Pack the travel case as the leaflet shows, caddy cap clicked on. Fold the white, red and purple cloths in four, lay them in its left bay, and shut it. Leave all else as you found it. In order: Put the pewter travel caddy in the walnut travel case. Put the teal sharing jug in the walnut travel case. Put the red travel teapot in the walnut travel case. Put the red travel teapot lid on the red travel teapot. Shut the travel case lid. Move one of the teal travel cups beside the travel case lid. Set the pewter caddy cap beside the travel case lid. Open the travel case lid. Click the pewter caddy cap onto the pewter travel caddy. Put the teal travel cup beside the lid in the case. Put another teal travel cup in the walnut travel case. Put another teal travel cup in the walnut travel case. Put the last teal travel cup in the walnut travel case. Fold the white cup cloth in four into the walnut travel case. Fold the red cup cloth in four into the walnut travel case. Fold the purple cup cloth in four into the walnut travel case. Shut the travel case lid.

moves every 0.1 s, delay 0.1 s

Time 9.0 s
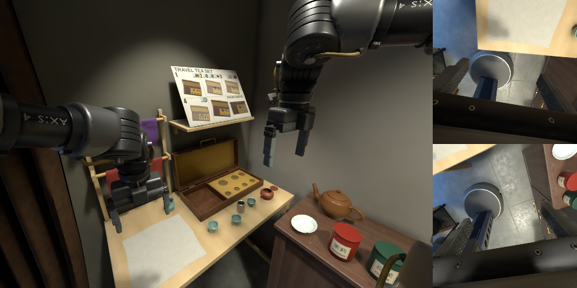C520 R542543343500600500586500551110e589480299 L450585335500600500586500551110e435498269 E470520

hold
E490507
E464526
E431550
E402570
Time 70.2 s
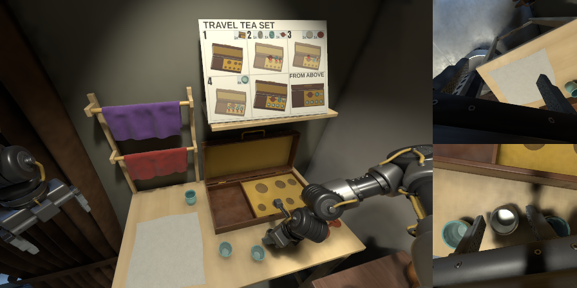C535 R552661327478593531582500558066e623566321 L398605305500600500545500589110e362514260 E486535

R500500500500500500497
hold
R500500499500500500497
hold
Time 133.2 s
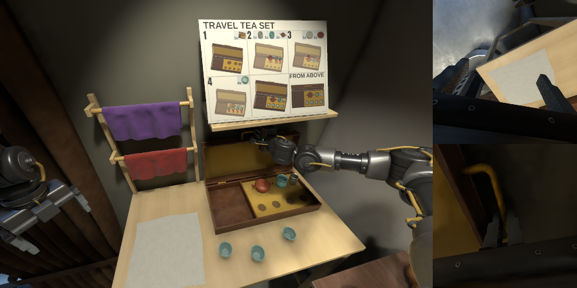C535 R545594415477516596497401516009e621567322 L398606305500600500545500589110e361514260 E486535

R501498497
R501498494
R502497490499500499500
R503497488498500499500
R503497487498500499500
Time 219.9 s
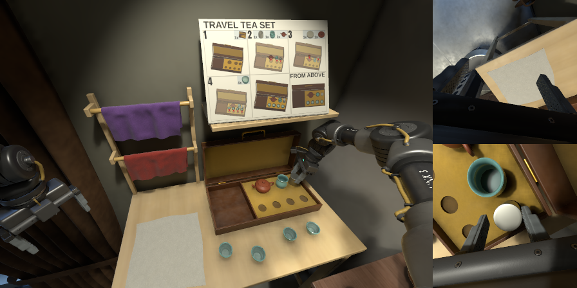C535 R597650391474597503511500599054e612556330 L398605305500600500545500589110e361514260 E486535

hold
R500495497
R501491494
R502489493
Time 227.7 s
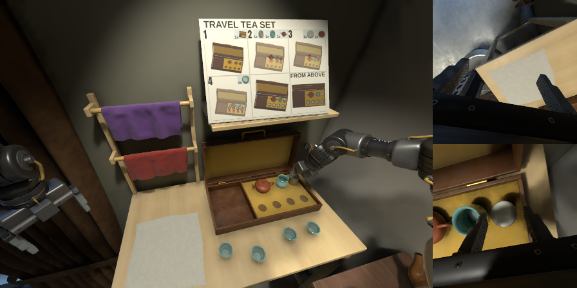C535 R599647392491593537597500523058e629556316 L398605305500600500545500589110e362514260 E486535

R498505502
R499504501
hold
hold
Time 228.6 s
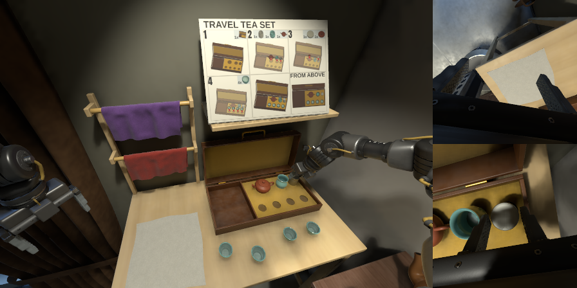C535 R598649393491593537597500523044e628557317 L398605305500600500545500589110e361514260 E486535

R500500500500500500490
R500500500500500500490
R500500500500500500490
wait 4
R500499500
hold
R501498500
R501498501
hold
R500498501
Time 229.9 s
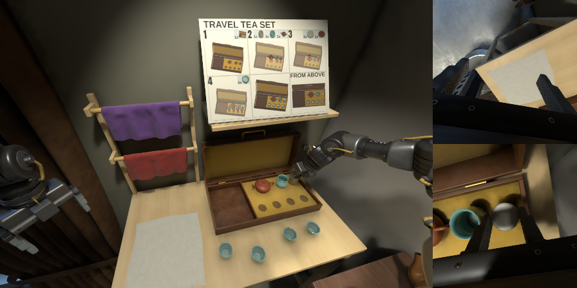C535 R598649393491593537597500523043e628557317 L398605305500600500545500589110e361514260 E486535

hold
hold
hold
R500501500
R500502500
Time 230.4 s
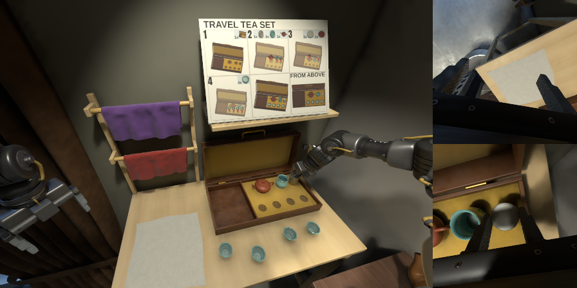C535 R598648394491593537597500523043e628557318 L398605305500600500545500589110e361514260 E486535

R500503499
R500503499
R500503500
R500504500
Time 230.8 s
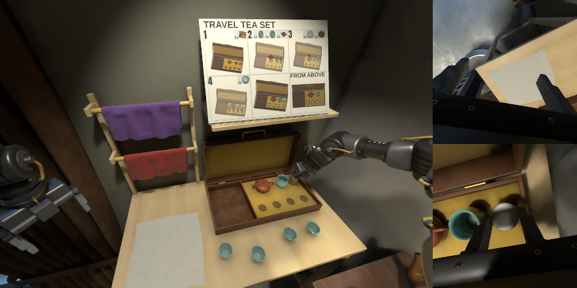C535 R598649394491592537597500523043e628558318 L398605305500600500545500589110e362514260 E486535

R500506500
R500507500
R500508499
R500510500
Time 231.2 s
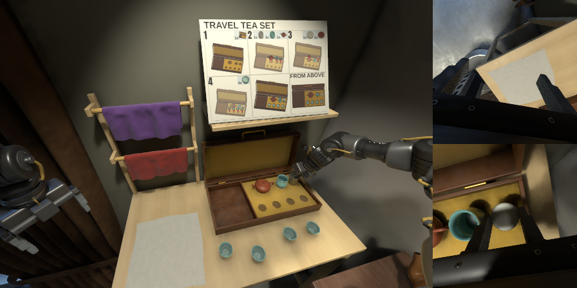C535 R599649394491592538597500523043e628558318 L398605305500600500545500589110e362514261 E486535

hold
hold
hold
R500507499
R500505499
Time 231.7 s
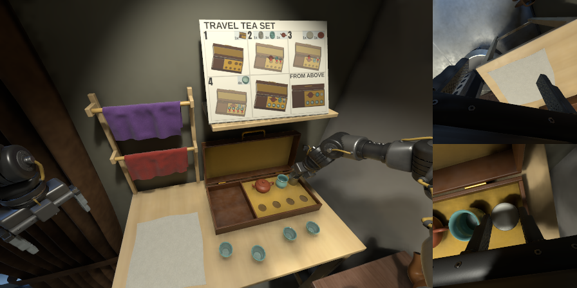C535 R599649395491592538597500523043e628558318 L398605305500600500545500589110e362514261 E486535

R500502499
R500500499
hold
R500500500
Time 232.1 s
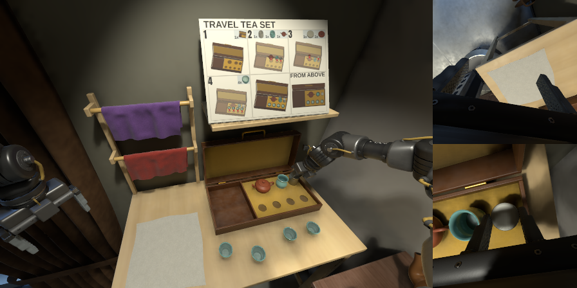C535 R598649394491592537597500523043e628558317 L398605305500600500545500589110e361514260 E486535

hold
hold
R500500500500500500510
hold
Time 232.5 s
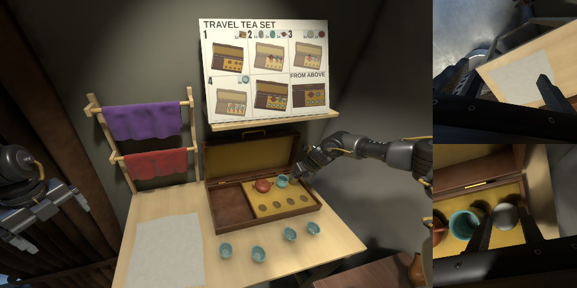C535 R598649394491593537597500523043e628558318 L398605305500600500545500589110e362514260 E486535

hold
hold
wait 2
R501496497e502495499
R501491494
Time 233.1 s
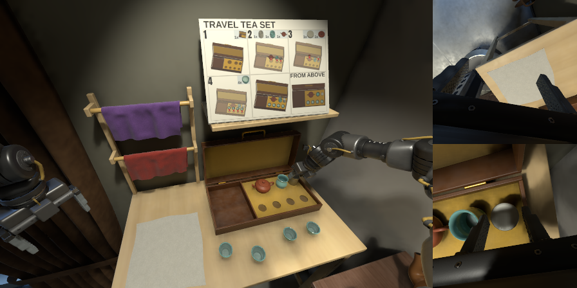C535 R598649394491593537597500523053e628558318 L398605305500600500545500589110e361514260 E486535

R502488492
R502488490
R504488483
R506489476
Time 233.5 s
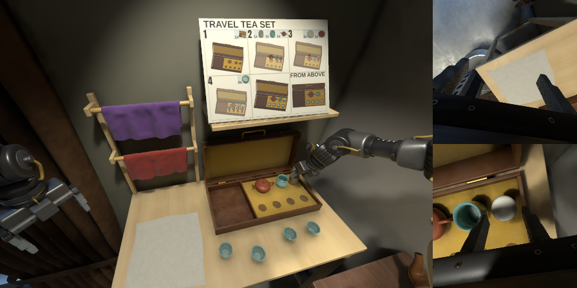C535 R599644390491592537597500523053e630555315 L398605305500600500545500589110e362514260 E486535

R505493481
R502497492
hold
hold
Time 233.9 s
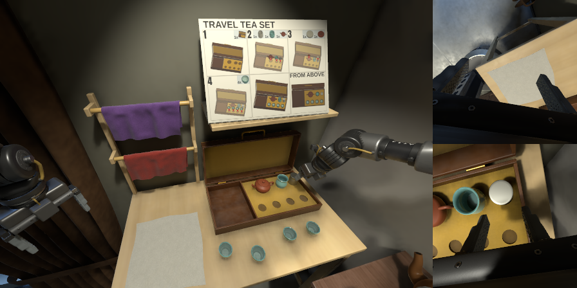C535 R601642384491592537597500523053e635554309 L398605305500600500545500589110e361514260 E486535

hold
hold
R499500483497500499513
R498501466495500499500
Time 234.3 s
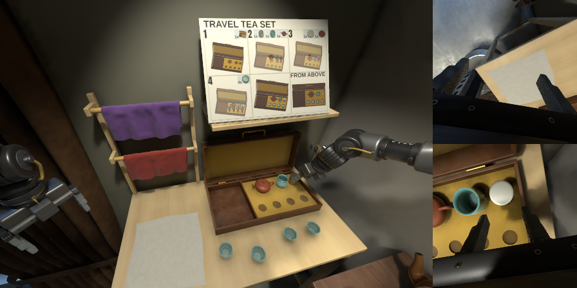C535 R601642384491593536597500523053e635554309 L398605305500600500545500589110e362514260 E486535

R497502458494500499500
R497502457494500499500e510498485
R497502458494500498500e508498486
R497502459494500498500e508499487
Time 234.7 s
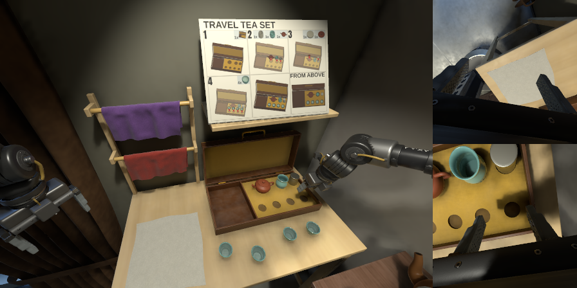C535 R599643367493595529597500523066e639554304 L398605305500600500545500589110e361514260 E486535

R497502458493500499500e507500486
R497502458494500499500
R498508458495500499500
R498513458496500499500
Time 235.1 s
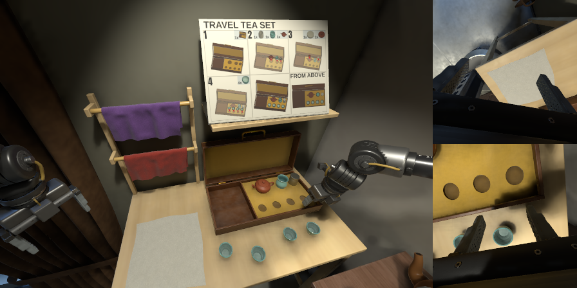C535 R598644350495598521597500523066e643554298 L398605305500600500545500589110e362514260 E486535

R497515459497500500500
R497516462497500500500
R498518476
R499520493
